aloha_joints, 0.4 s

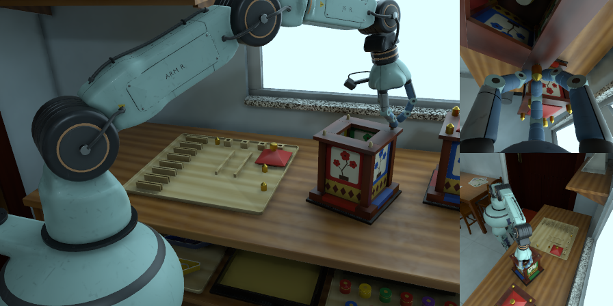R joints 38 59 43 -9 65 -14, 552 -486 220, 4 -26 -97, 93 -34 13, 10, tips 0 -15 146, 14 8 146, -6 4 142. Torso joints 322. Base. Camera -532 -497 660, 82 35 -45, 36 -93 -6
[0.663, 1.023, 0.750, -0.153, 1.129, -0.242, 0.07, 0.000, -0.015, 0.146, 0.014, 0.008, 0.146, -0.006, 0.004, 0.142, 0.322, 0.000, 0.000, 0.000]

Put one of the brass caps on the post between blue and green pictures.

[0.663, 1.028, 0.755, -0.153, 1.119, -0.240, 0.00, 0.000, -0.007, 0.142, 0.006, -0.002, 0.141, -0.004, 0.003, 0.141, 0.322, 0.000, 0.000, 0.000]
